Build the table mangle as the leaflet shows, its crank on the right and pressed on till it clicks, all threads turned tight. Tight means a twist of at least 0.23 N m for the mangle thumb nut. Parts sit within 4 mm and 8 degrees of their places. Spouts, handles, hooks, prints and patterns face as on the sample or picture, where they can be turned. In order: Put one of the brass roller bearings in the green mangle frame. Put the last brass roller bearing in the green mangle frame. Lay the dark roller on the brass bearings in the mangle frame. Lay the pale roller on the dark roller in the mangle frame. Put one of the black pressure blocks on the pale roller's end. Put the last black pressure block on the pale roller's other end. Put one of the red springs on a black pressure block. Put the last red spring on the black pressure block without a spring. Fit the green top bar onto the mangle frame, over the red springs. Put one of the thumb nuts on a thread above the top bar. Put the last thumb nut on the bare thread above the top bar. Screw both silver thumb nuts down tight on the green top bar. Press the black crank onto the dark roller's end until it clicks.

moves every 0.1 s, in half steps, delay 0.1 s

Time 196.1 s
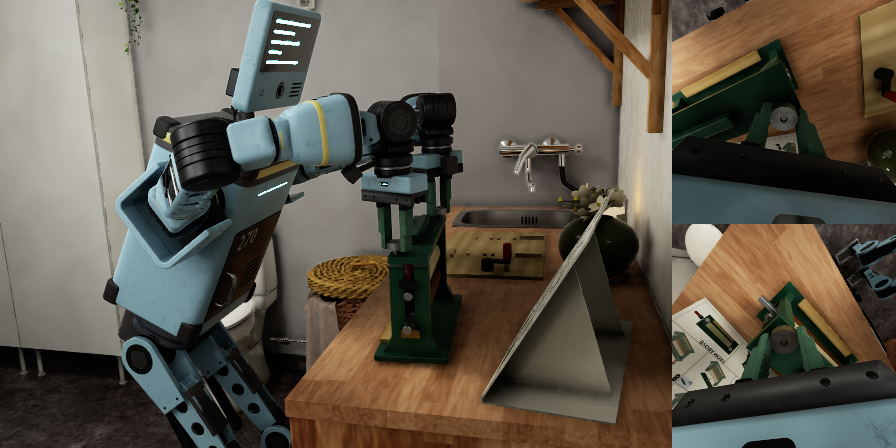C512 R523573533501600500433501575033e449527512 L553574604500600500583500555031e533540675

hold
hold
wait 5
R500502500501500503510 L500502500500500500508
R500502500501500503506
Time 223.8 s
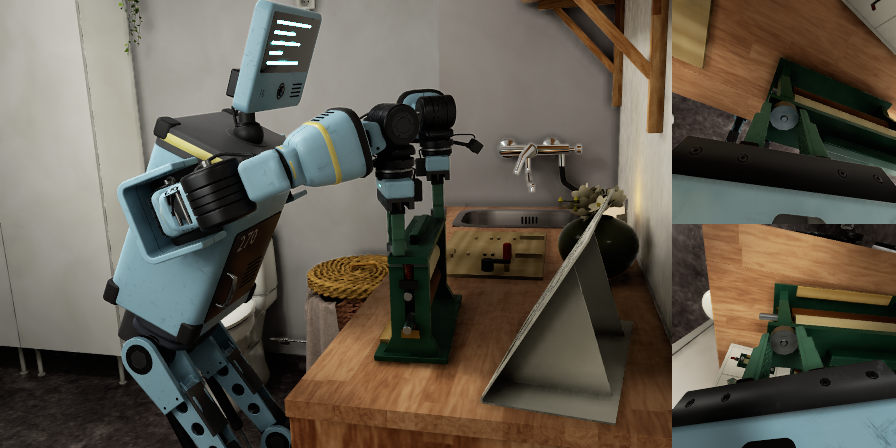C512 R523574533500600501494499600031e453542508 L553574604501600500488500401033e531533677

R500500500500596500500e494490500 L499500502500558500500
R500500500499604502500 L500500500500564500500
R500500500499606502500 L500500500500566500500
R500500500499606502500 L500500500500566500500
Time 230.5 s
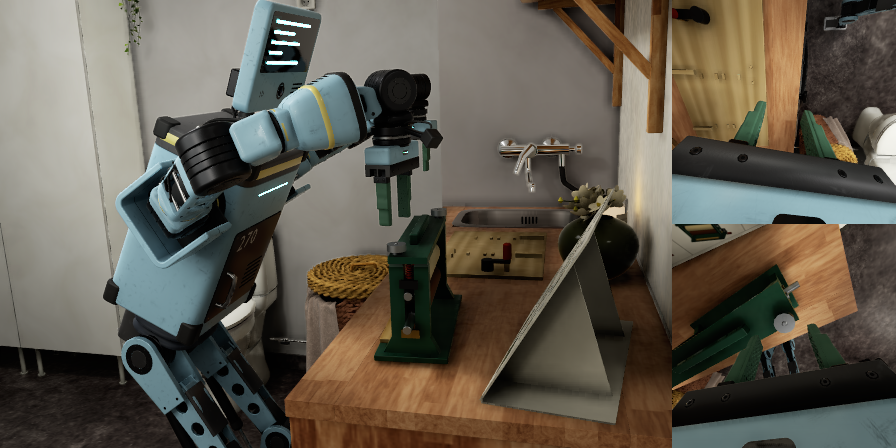C512 R523561533501600501448501415060e452528512 L551563703500600500411500546046e511539761

L499498577502474501500e462516535
L500498553502482501500e470504523
L501498532500488500500e482502513
L501500515e492500505
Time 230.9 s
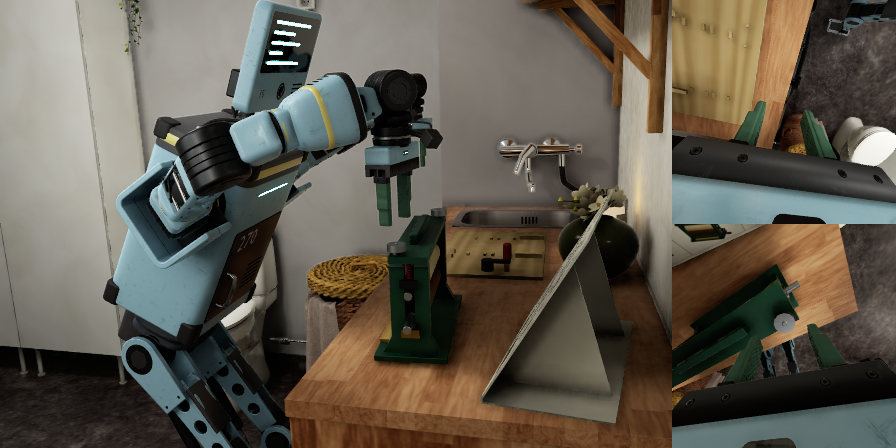C512 R523561534501600501448501415060e452529512 L551563720500600500404500527046e503543769

hold
hold
hold
B500502505
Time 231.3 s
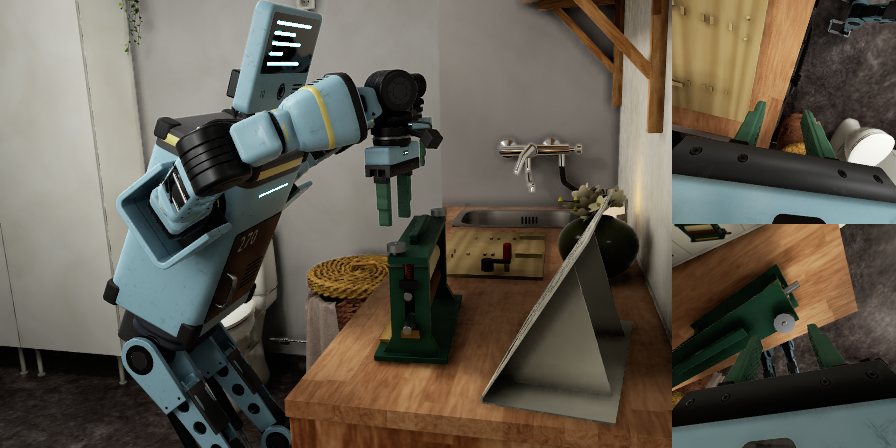C512 R523561533501600501448501415060e452529512 L551563722500600500403500525046e502543770

B501508518
B502516536
B502523551
B502527558
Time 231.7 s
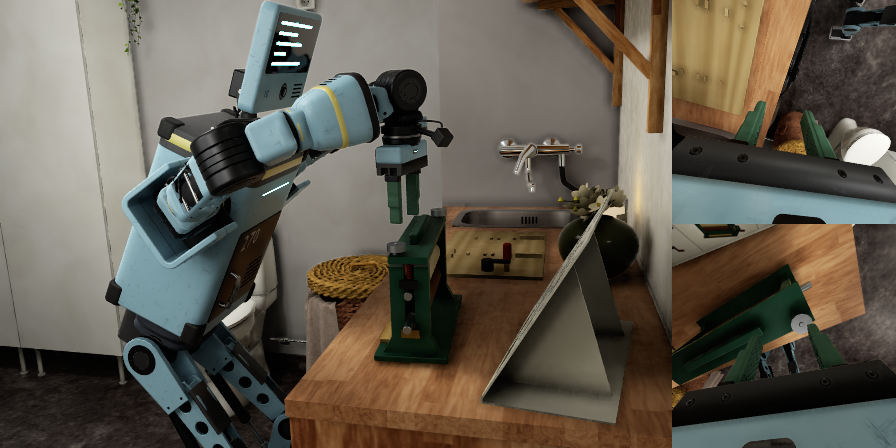C512 R530561541501600501452502412060e460529517 L548562731501600500402501520046e496543777

B502527557
B501523549
B501515534
B500506515
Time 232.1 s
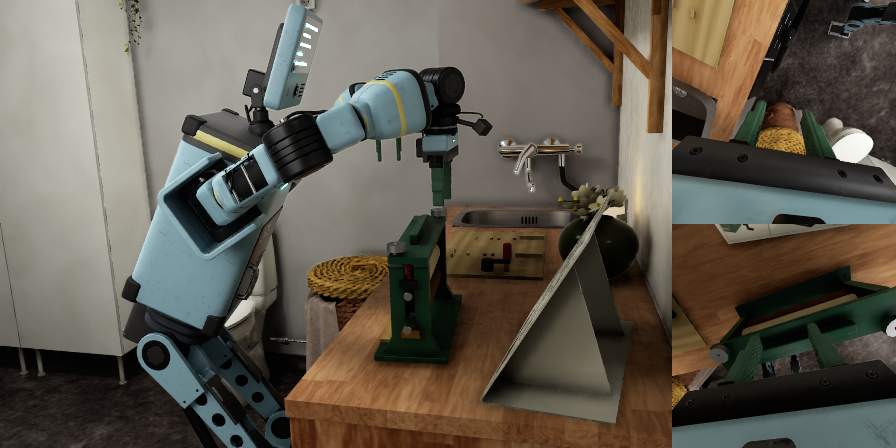C512 R550561573501600501468501405060e485529536 L536563763500600500400500503046e477543798

hold
hold
hold
hold
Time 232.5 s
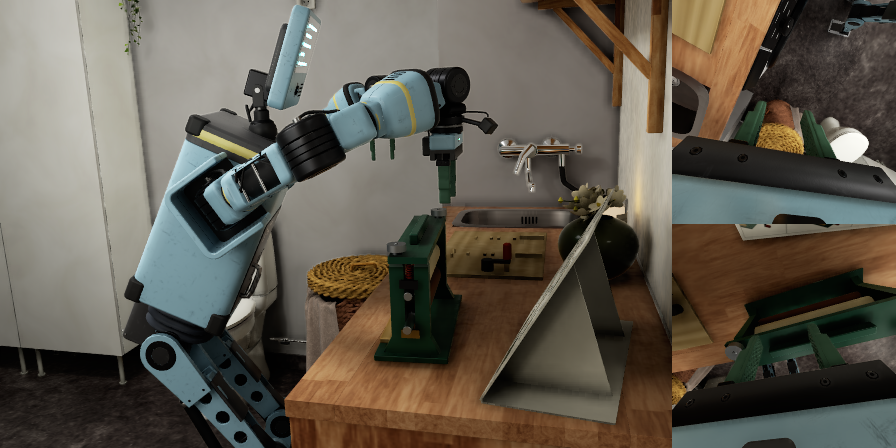C512 R553561576501600501470501405060e489529539 L533563766501600500400501500046e474543801

hold
hold
hold
hold
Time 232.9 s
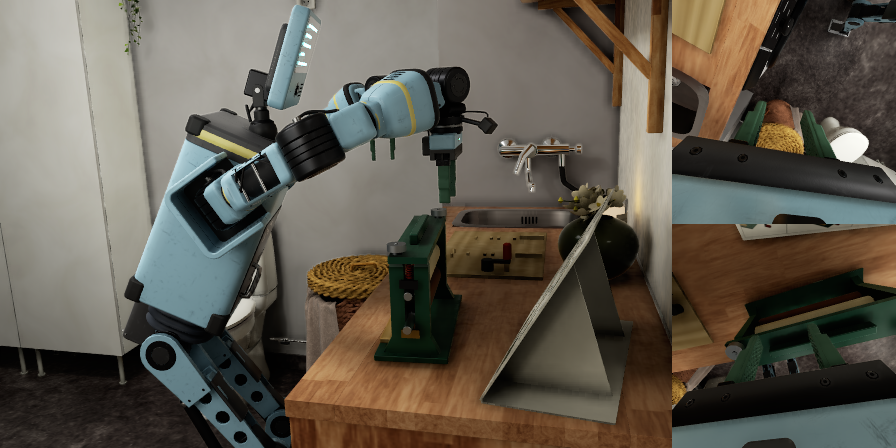C512 R553561577501600501470501405060e489529539 L533563767500600500400500500046e474543801

hold
R507504515499500497500e503490503 Le496490500
R516508532496500492500
R528514557495500485500
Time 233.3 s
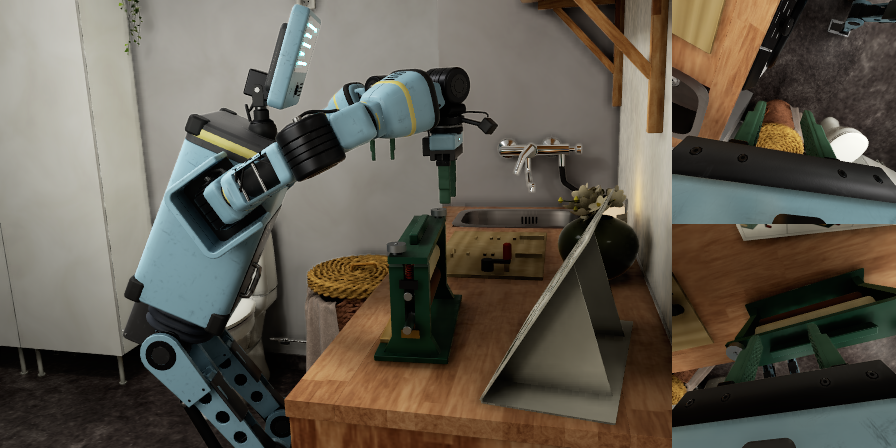C512 R553561578502600501470501405060e489528539 L533563767500600500400500500046e474542801

R539526579494500481500
R545522591494500476500
R546522594492500476500
R544524593492500476500e539490555
